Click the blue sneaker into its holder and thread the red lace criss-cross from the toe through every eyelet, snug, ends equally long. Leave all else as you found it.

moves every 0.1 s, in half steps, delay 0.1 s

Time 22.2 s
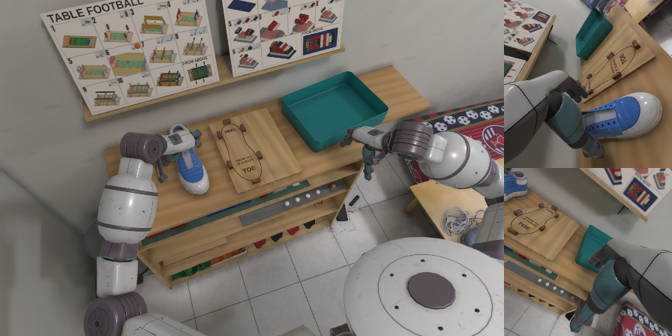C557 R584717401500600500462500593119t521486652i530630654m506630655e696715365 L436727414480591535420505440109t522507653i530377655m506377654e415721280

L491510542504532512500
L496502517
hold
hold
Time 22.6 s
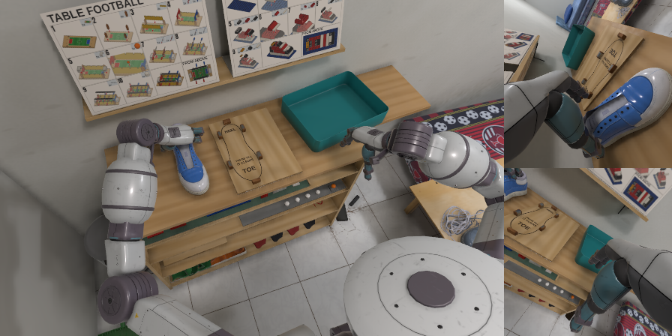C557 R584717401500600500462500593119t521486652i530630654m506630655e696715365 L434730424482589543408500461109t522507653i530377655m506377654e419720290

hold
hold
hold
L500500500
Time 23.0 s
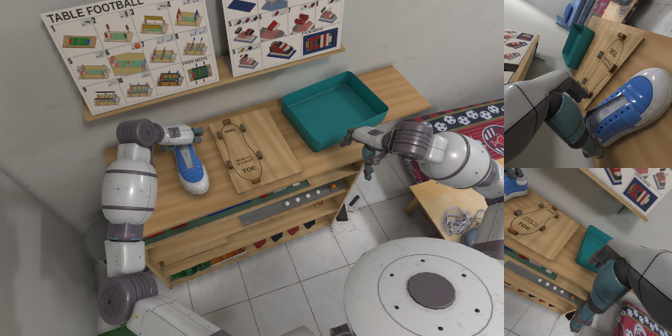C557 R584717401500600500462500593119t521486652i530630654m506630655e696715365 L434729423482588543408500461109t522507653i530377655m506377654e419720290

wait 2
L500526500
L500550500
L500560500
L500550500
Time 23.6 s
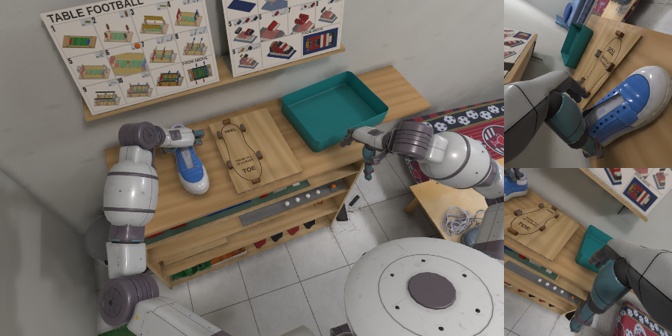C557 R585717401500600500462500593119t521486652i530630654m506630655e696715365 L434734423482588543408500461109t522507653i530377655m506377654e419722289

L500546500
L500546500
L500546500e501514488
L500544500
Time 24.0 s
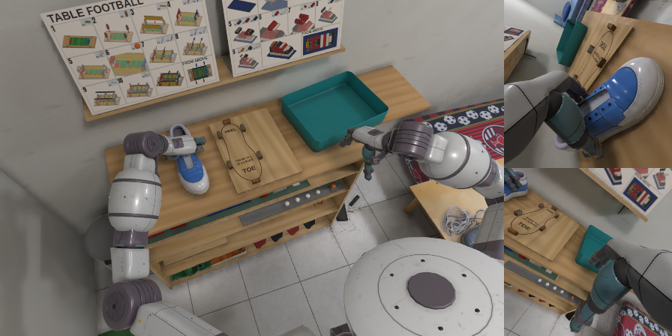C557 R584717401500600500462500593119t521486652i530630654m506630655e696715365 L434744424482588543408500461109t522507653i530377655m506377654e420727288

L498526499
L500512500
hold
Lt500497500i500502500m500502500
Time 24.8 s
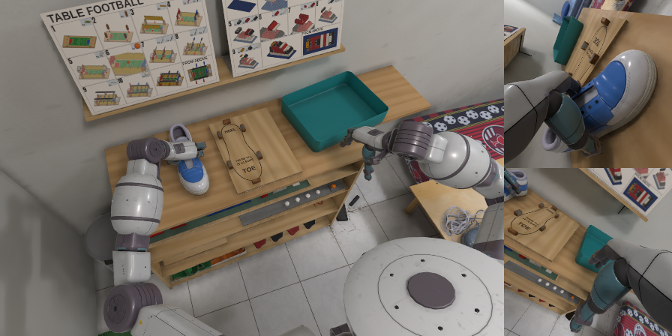C557 R584717401500600500462500593119t521486652i530630654m506630655e696715365 L434751424482588543408500461099t522501653i530382655m506381654e420729286

Lt500494500i500504500m500505500
Lt500495500i500504500m500505500
Lt500495500i500504500m500505500
Lt500495500i500504500m500505500
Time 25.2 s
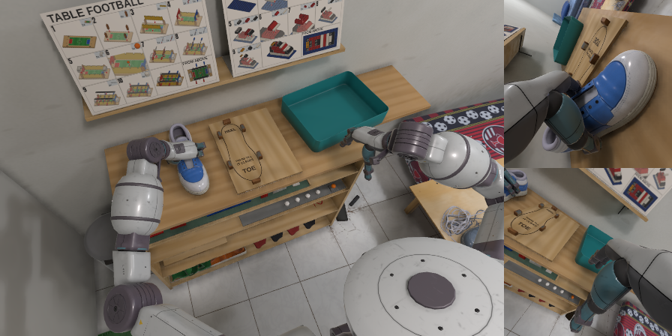C557 R584717401500600500462500593119t521486652i530630654m506630655e696715365 L434751424482588543408500461087t521494653i530387655m506387654e420729286

Lt500495500i500505500m500505500
Lt500495500i501500500m500505500
Lt500496500i500499500m500505500
Lt500496500m499500500
Lt500494500i500505500m500502500
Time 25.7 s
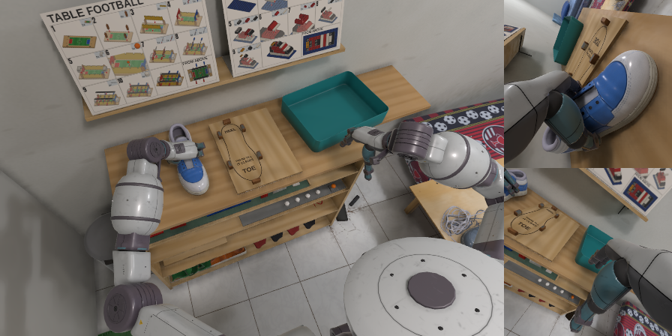C557 R584717401500600500462500593119t521486652i530630654m506630655e696715365 L434751424482588543408500461077t521489653i530389655m506393655e420729286

Lt501481499i500514500m500506499
Lt502469496i500522499m500512498
Lt502466495i499523499m500513498
Lt502465494i499524498m500514498
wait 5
L501498498
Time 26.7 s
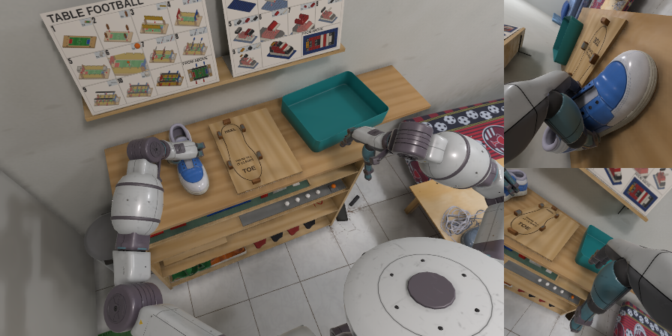C557 R584717401500600500462500593119t521486652i530630654m506630655e696715365 L434751424482588543408500461072t521486653i529392655m505394654e420729286

L499496497
hold
hold
hold
L500466500
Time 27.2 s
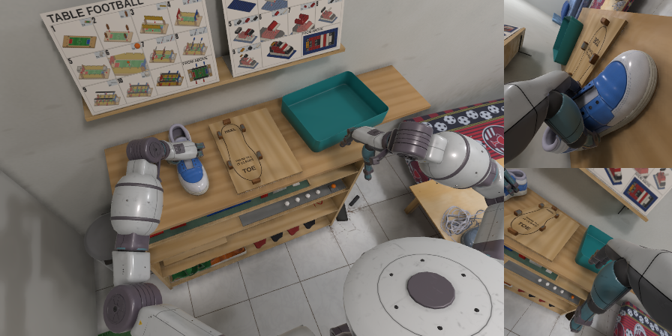C557 R584717401500600500462500593119t521486652i530630654m506630655e696715365 L434751423482588543408500461072t521486653i529392655m505395654e420729286

L502436501
L509422504
L524432507
L555454518
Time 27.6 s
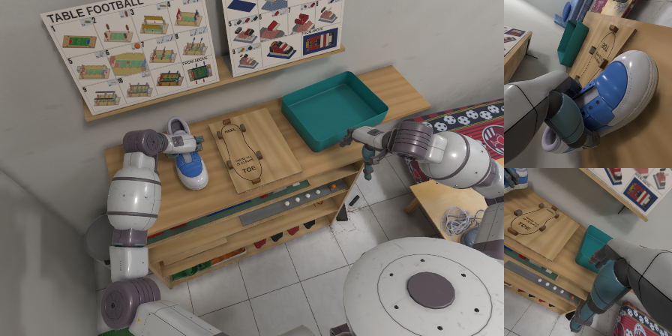C557 R584717401500600500462500593119t521486652i530630654m506630655e696715365 L435739424482588543408500461072t521486653i529392655m505395654e420725288

L587474529e517494536
L609492539e526502544
L616494542e532504550
L618496540e537506553
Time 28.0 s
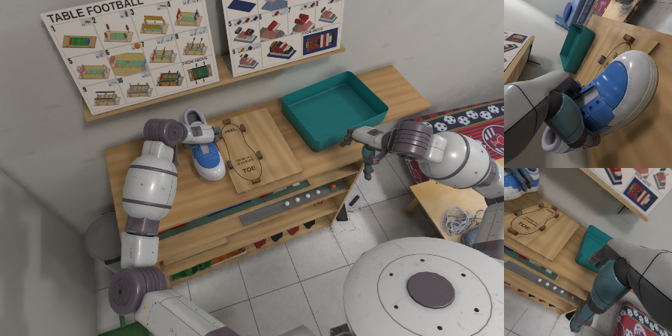C557 R584717401500600500462500593119t521486652i530630654m506630655e696715365 L453735430482589543408500461072t521486653i529392655m505395654e423723296

L616496539e539504553
L610496537e540504551
L599500532e538506544
L567508523e526508529
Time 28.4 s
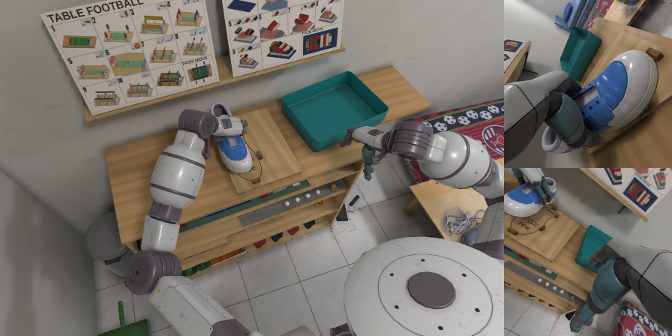C557 R584717401500600500462500593119t521486652i530630654m506630655e696714365 L477735438482589543408500461072t521486653i529392655m505395654e431724307

L535516512
L511522502
L501524498
L499514497
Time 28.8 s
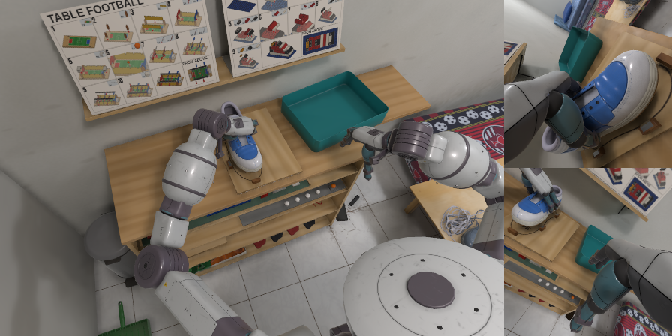C557 R584717401500600500462500593119t521486652i530630654m506630655e696715365 L484739441482589543408500461072t521486653i529392655m505395654e436726311

hold
hold
hold
L497512501502502501500
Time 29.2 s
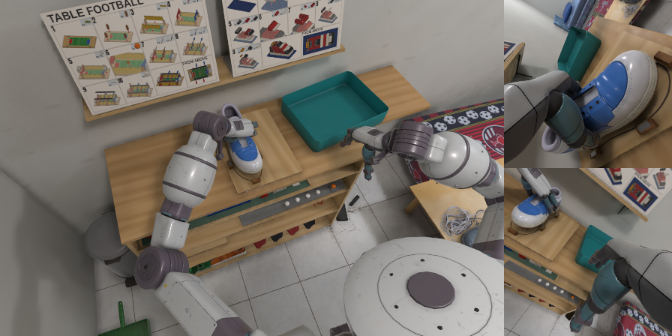C557 R584717401500600500462500593119t521486652i530630654m506630655e696715365 L484740441482589543408500461072t521486653i529392655m505395654e436727311

L497526501
L497534501
L500528500
L501522498
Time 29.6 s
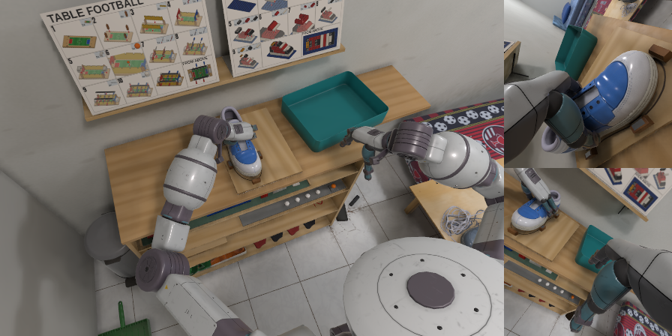C557 R584717401500600500462500593119t521486652i530630654m506630655e696715365 L483745441482588544408500462072t522486653i530392655m506395654e436730310

L498522499
L497528501
L498534503
L499532502
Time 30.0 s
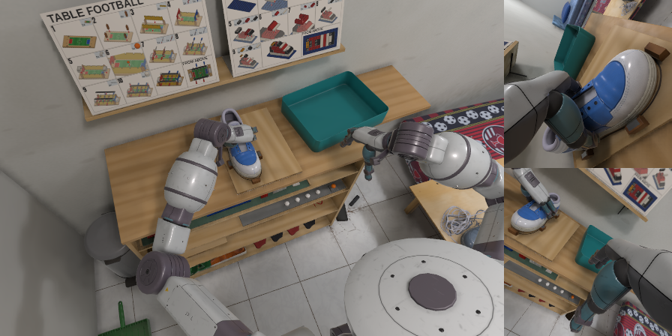C557 R585717401500600500462500593119t521486652i530630654m506630655e696715365 L483747441482588544408500461072t520486653i529393654m505395654e436731309

L499538502
L498544503
L497548505
L498542503
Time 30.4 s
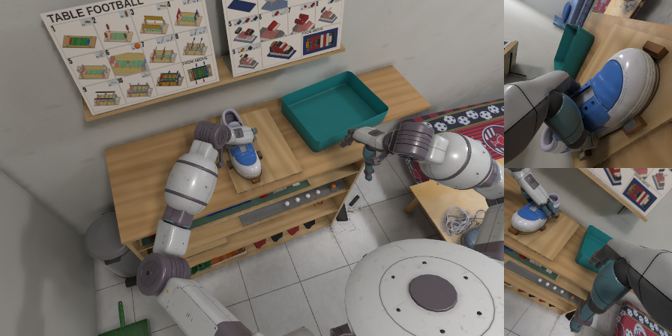C557 R585717400500600500462500593119t521486652i530630654m506630655e696715365 L484749441482587545408501461071t517486653i528394654m505396654e436733308

hold
hold
L498524503
L499508502
L499500502
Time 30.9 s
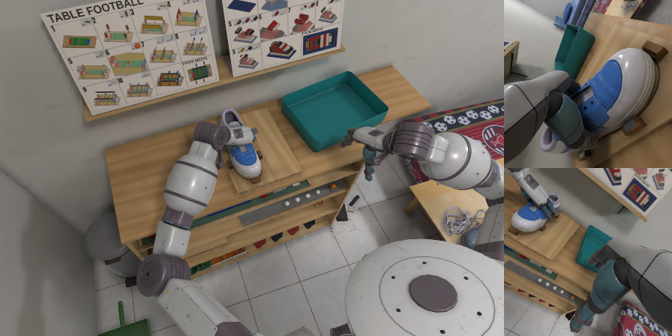C557 R585717400500600500462500593119t521486652i530630654m506630655e696715365 L484749440483587545408502461071t517486653i528394654m505395654e436733308

L500494500
L500490500
L501488498
hold
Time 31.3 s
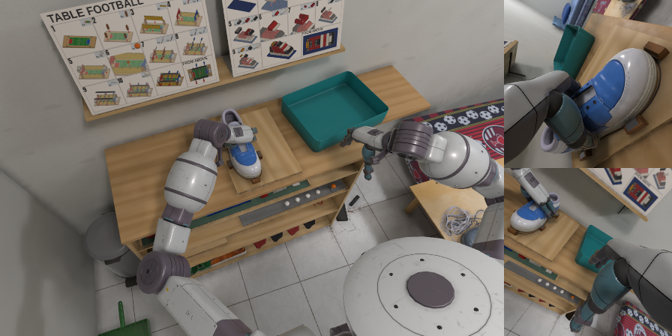C557 R584717401500600500462500593119t521486652i530630654m506630655e696715365 L483748441482588544408501462071t520487653i529394654m506396654e436732309

hold
hold
Lt502465494m500511499 E492504
E472514
E450525
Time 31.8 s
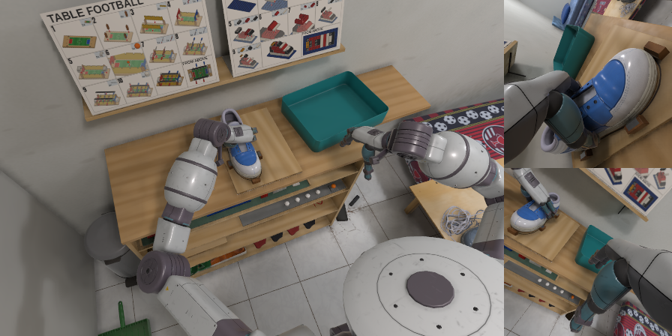C557 R584717401500600500462500593119t521486652i530630654m506630655e696715365 L483748441482588544407500462071t520486653i529393654m506396654e436732309

E442530
E455523
hold
hold
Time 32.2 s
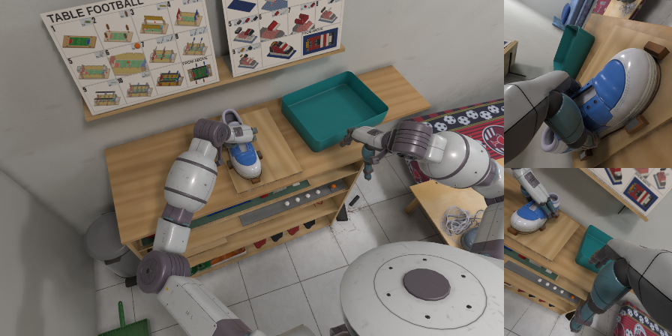C557 R584717401500600500462500593119t521486652i530630654m506630655e696715365 L483748441482588544407500462071t520486653i530393654m506396654e436732309

hold
Lt501465493m500512498
hold
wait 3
R498502495499500502500
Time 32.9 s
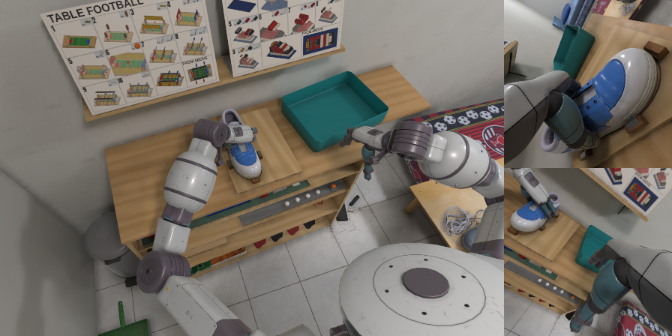C557 R584717401500600500462500593119t521486652i530630654m506630655e696715365 L483748441483588544407501462071t520486653i530393654m506395654e436732309

R494504494496502505500 Lt500465494
R490508492493502508500
R487510489492502510500
R484514486490504511500
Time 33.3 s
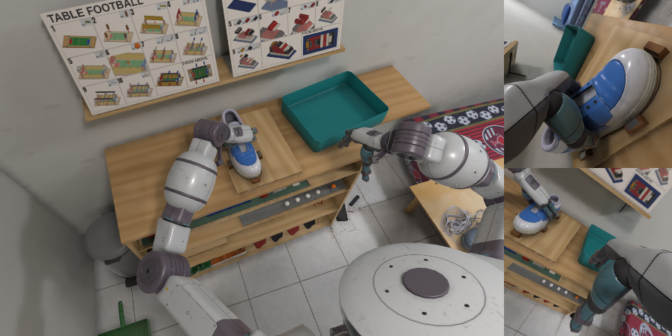C557 R582718400496600496463502593119t521486652i530630654m506630655e696716365 L483748441483588544408501462071t520486653i530393654m506395654e436732309

R480516484486506514500
R477518481483506517500e503512491
R474520478482506519500e507512487
R473518475479508522500
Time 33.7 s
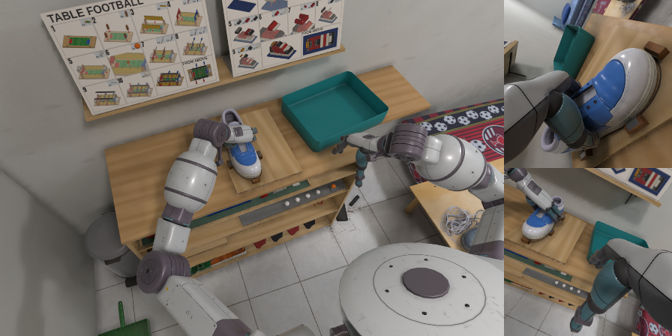C557 R577722397485598486466508594119t521486652i530630654m506630655e696719364 L483748441482588544408501462071t520486653i530393654m506396654e436732309

R469520474477510524500 Lt499465493
R468520471472512524500
R467520469469514527500e506524483
R465516466466516528500e509524482
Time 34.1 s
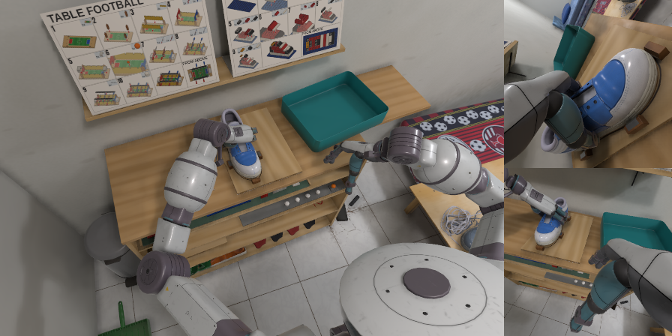C557 R570726390468590471471520594119t521486652i530630654m506630655e696723361 L483748441483588544408501462071t520486653i530393654m506395654e436732308

R465514466462518529500e507528479
R463512466459520530500e506530479
R465510466455520531500e507532475
R467508467451522529500e508534473
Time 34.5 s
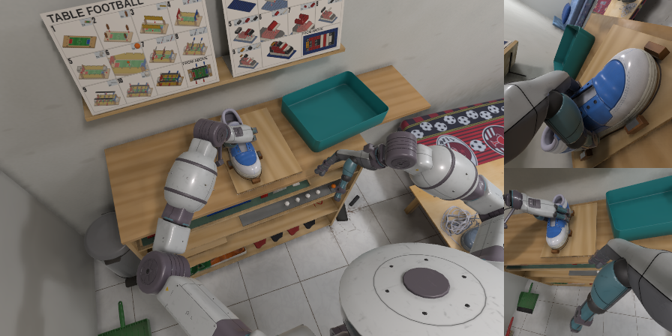C557 R561729383445570454477540589119t521486652i530630654m506630655e698729357 L483748441483588544408501462071t520486653i530393654m506395654e436732308

R470504470449526530500e507532469
R472502473445528529500e510532467
R475498476441528528500e510532467
R479496482439528529500e511532464
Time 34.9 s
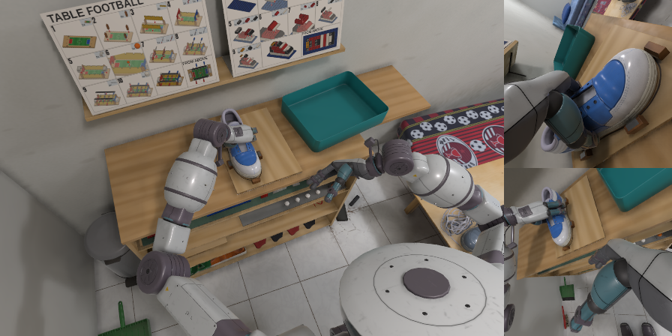C557 R553728377424536446481567571119t521486652i530630654m506630655e699736351 L483748441483588544408501462071t520486653i530393654m506395654e436732308

R483496488435530528500e512532460
R487496495431530526500e513532458
R493494502429532526500e512530455 Lt498465493i500522498m501512498
R498498506425532524500
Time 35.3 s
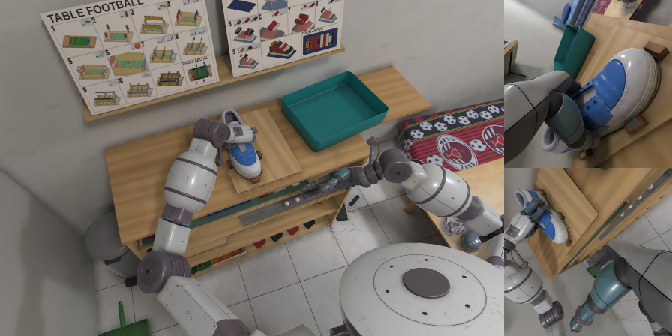C557 R549726376410495457478590537119t521486652i530630654m506630655e701743343 L483748441483588544408501462071t520486653i530393654m506395654e436732308

R504500512424532524500e515528452
R510506520422532523500e516524450
R516512527420530522500e516522448
R521516529417530523500
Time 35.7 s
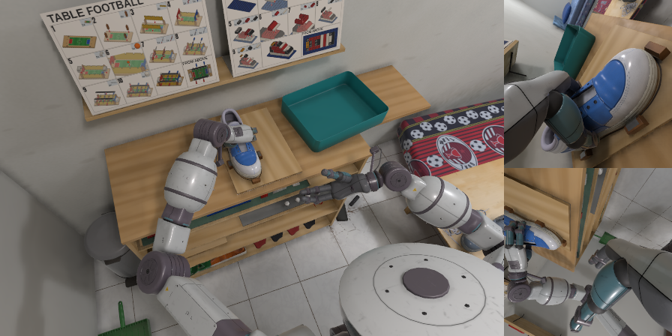C557 R550725381407464491465593490119t521486652i530630654m506630655e704748333 L483748441483588544408501461071t520486653i530393654m507395654e436732308

R526522533418530522500
R532530535418530522500
R536536536418530522500
R541544534417530523500
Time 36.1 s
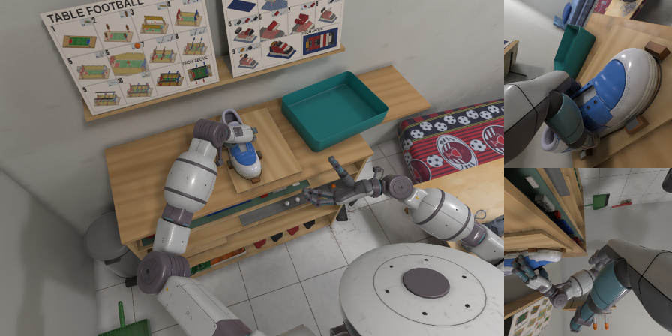C557 R556730390417458536445567450119t521486652i530630654m506630655e708752322 L483748441483588544408501461071t520486653i530393654m507395654e436732308

R547550534417530523500
R552558532419530524500e515508440
R555560530421530525500e515508440
R557566525423528525500e515504441
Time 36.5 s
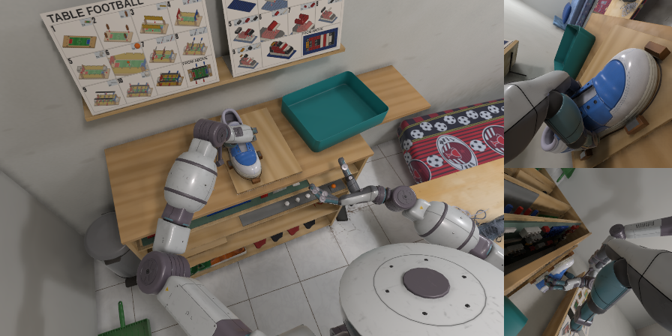C557 R567743399435479573424520438119t521486652i530630654m506630655e712753310 L483748441483588544408501461071t520486653i530393654m507395654e436732308

R559568519425528526500e516498444
R562570516427530525500e516496444
R562572510432530524500e515494446
R564572506436530526500
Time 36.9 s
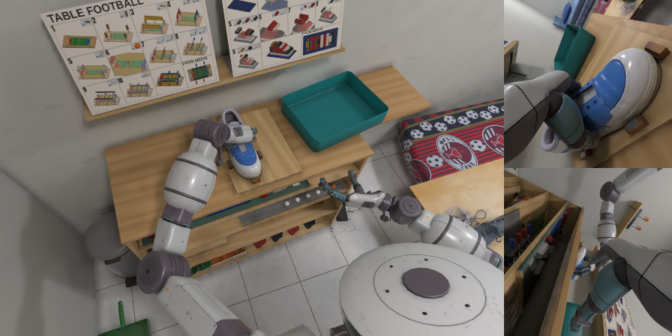C557 R580759405453514587413474457119t521486652i530630654m506630655e715753298 L483748441483588544408501461071t520486653i530393654m507395654e436732308

R563572501437532526500
R563572497440532525500
R564570493445530523500
R564566489448530522500
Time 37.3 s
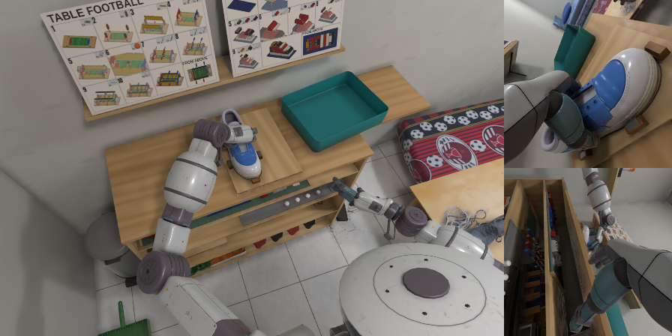C557 R594776405466546582416446495119t521486652i530630654m506630655e718751288 L483748441483588544408501461071t520486653i530393654m507395654e436732308

R560562486452530521500
R557558484457530521500e511484464
R555556482459528519500e511482468
R552548480464526519500e511480470
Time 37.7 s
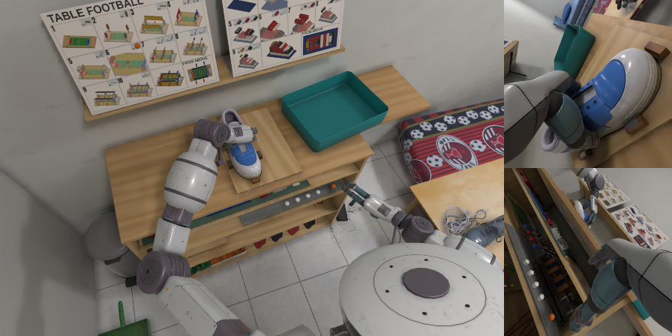C557 R607790401474568569428439533119t521486652i530630654m506630655e721748279 L483748441483588544408501461071t520486653i530393654m507395654e436732308

R548546479467526516500e508484471
R545540482470524513500
R542536483473522511500
R538532482477520511500
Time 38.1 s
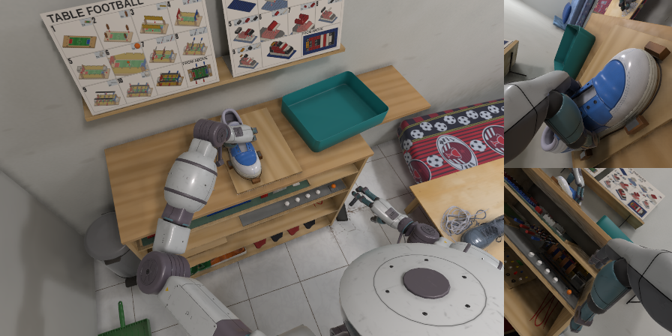C557 R617800397476580555443442559119t521486652i530630654m506630655e723744273 L483748441483588544408501461071t519486653i530393654m507395654e436732308

R532528482481518510500e503492480
R527522484484516509500
R523518489487512506500
R518514492490510503500
